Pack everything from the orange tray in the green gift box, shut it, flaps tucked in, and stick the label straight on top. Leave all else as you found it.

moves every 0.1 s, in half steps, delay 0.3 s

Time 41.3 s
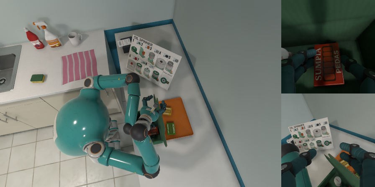C563 R512696339536546581584521450048t500467646i512532646m488532647e503735259 L509786321563577512506511401050t500533646i512468647m488465647e478716384

L499472504502504502500t500504500i500495500m500496499
L496446510504512503500t500508500i500491500m500493500
L485428530503520507500t500508500i500491500
L475422551502524511500m500496500
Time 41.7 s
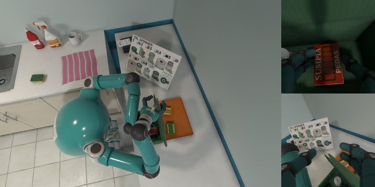C563 R512696339536546581584521450048t500467646i512532646m488532647e503735259 L509784321562578511504511401055t500536646i512466647m488462647e478715386

L469432568500528510500
L464444581498532510500
L465456591496534510500e461492641
L466464594494534509500e448504645
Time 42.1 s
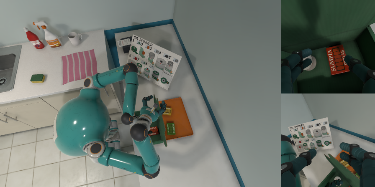C563 R512696339536546581584521450048t500467646i512532646m488532647e503735259 L504768331559581502486512402069t500544646i512457647m488457647e474707404

L471468592492534509500e438520642
L478470588492534509500e430528630
L484468585493534507500
L489468577491534507500
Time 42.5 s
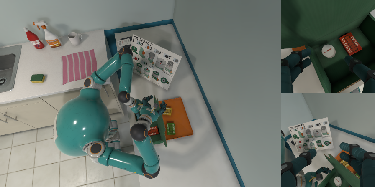C563 R512696339536546581584521450048t500467646i512532646m488532647e503736259 L496759351551584483460506409070t500544646i512457647m488457647e463708435

L499466569491534505500
L508462564489534502500
L514458553489534502500
L521456544489536502500
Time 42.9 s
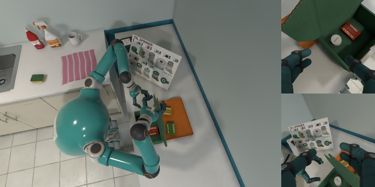C563 R512696339536546581584521450048t500467646i512532646m488532647e503735259 L494752368541584465438498422070t500544646i512457647m488457647e446715458

L531454533490536500500
L539454523490536500500
L547454510490534498500e533504483
L555454497488534496500e547500471
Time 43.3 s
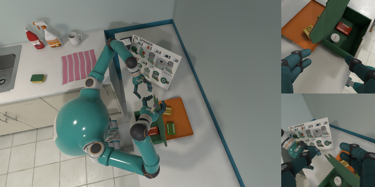C563 R512696339536546581584521450048t500467646i512532646m488532647e503735259 L498742377529581449419491441070t500544646i512457647m488457647e440721464

L564458482489534494500
L570464469489534494500
L577476454491534492500
L579488440491530490500
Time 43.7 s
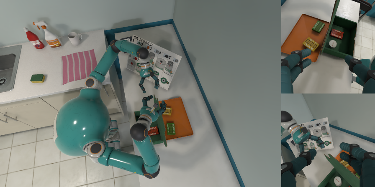C563 R512696339536546581584521450048t500467646i512532646m488532647e503735259 L509732377515576436407489465070t500544646i512457647m488457647e450722458

L576508429492526489500
L569526426494522487500
L559546427496518487500e548520433
L548558429498514488500e538520441
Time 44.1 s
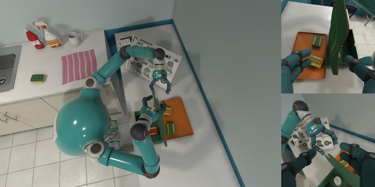C563 R512696339536546581584521450048t500467646i512532646m488532647e503735259 L525729364503571429401493489070t500544646i512457647m488457647e468724441

L539570433500512490500
L532578438500510490500
L524584443500506490500
L517588448502504490500
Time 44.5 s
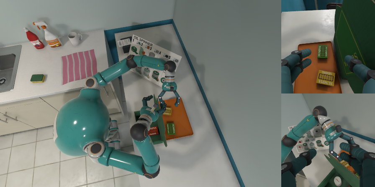C563 R512696339536546581584521450048t500467646i512532646m488532647e503736259 L536742348499570428400502502070t500544646i512457647m488457647e477729426

L512588451501504492500
L509586457501504492500
L504574466501504494500
L500558476503502496500
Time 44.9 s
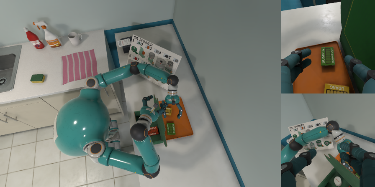C563 R512696339536546581584521450048t500467646i512532646m488532647e503735259 L541761336501570429401508507070t500544646i512457647m488457647e481739420

L502530488
L501510496
hold
hold
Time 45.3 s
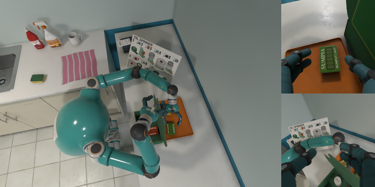C563 R512696339536546581584521450048t500467646i512532646m488532647e503735259 L541773331502571430401511509070t500544646i512457647m488457647e483745418

hold
L500498500
hold
L500498500
L500498500
hold
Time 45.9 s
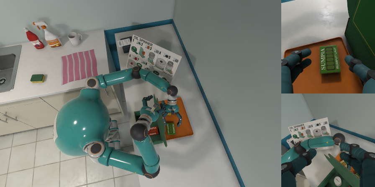C563 R512696339536546581584521450048t500467646i512532646m488532647e503735259 L541773331502571430401511509070t500544646i512457647m488457647e483745418

hold
hold
L500518488
L502536478e502514488
L502546478e504516487
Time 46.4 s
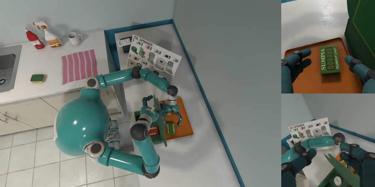C563 R512696339536546581584521450048t500467646i512532646m488532647e503735259 L541773331502571430401511509070t500544646i512457647m488457647e483745418

L501544482
L500542490
L498530498
L498516500
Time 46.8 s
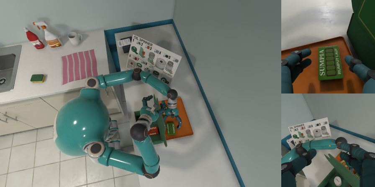C563 R512696339536546581584521450048t500467646i512532646m488532647e503735259 L542782326502571430401511509070t500544646i512457647m488457647e484749415

hold
hold
hold
hold
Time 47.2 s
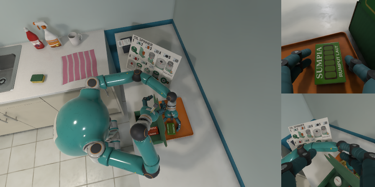C563 R512696339536546581584521450048t500467646i512532646m488532647e503735259 L541786326502571430401511509070t500544645i512457647m488457647e483751415

L500502500
Lt500501499
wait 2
Lt500492500i500508500m500508500
Lt500498501i500501500m500501500
Lt500494500i500503499m500503499
Lt500493499i500504499m500504499
hold
Lt500494500i500505500m500505500
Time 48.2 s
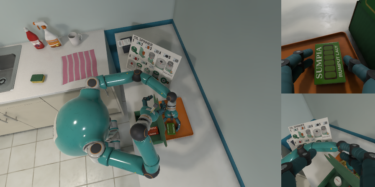C563 R512696339536546581584521450048t500467646i512532646m488532647e503735259 L541786326502571430401511509063t500540645i512460647m488460647e483751415

Lt500496500i500505500m500505500
L500498500t500496500i500505500m500505500
Lt500495500i500504500m500505500
Li500503500m500506500
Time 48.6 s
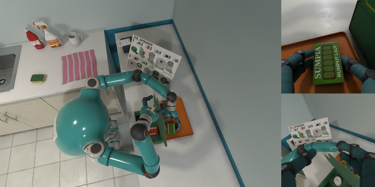C563 R512696339536546581584521450048t500467646i512532646m488532647e503735259 L541786326502571430401511509052t500534645i512466646m488464646e483751415

Li500503500
L500496500t500495499
L500480500500502500500t500494499i500504500m500506499
L499464504500506500500
L495466519501516506500
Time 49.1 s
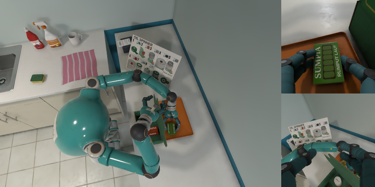C563 R512696339536546581584521450048t500467646i512532646m488532647e503735259 L541786326502571430401511509050t500533645i512468646m488465647e483751415

L488474538504526511500
L477480567506526513500
L467482590506520513500
L463486603506510511500
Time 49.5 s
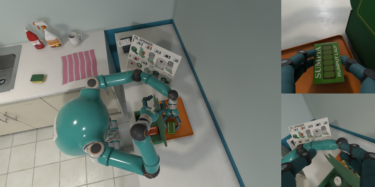C563 R512696339536546581584521450048t500467646i512532646m488532647e503735259 L540780329494572430402508517049t500533645i512468647m488465647e484748413

L461488603506502511500
L459488601507498509500e468488582
L457488600507494509500e460484585
L455488600509490510500
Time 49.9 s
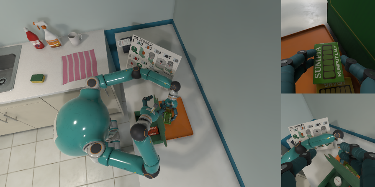C563 R512696339536546581584521450048t500467646i512532646m488532647e503735259 L533776349480574435404499529049t500533645i512468647m488465647e480746426

L453490600509486510500
L454488598509484508500
L452488597511480508500
L451488591511474508500
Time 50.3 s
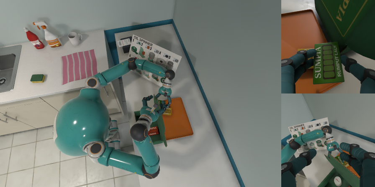C563 R512696339536546581584521450048t500467646i512532646m488532647e503735259 L523774371479576438403491523049t500533645i512468647m488465647e470744445

Re498500500 L452486585511468506500e418472566
L456486572513466504500e422468554
L458488556513466504500e430474541
L466490537512466504500e436474532
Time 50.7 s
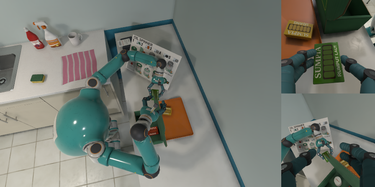C563 R512696339536546581584521450048t500467646i512532646m488532647e503735259 L513771392486579441401485504049t500533645i512468647m488465647e453739461

L470492523512466502500e445478523
L474488510512466500500
L478490496512464502500
L482490485512464500500
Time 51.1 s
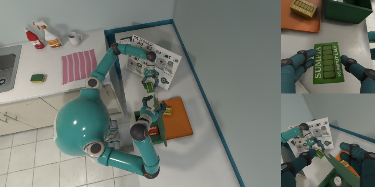C563 R512696339536546581584521450048t500467646i512532646m488532647e503735259 L505769403499584446404484476049t500533645i512468647m488465647e439734469

L486494473512464500500
L490492462511464498500
L491494454511464498500
L495494442511464496500
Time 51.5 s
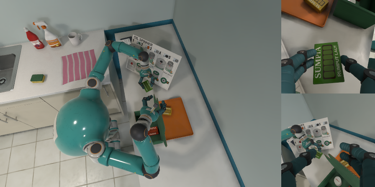C563 R512696339536546581584521450048t500467646i512532646m488532647e503735259 L500767401514590458417488446049t500533645i512468647m488465647e434730470

L499494433509464495500
L502494423509464495500e564474458
L504494415509464495500e575464441
L507496406509464493500
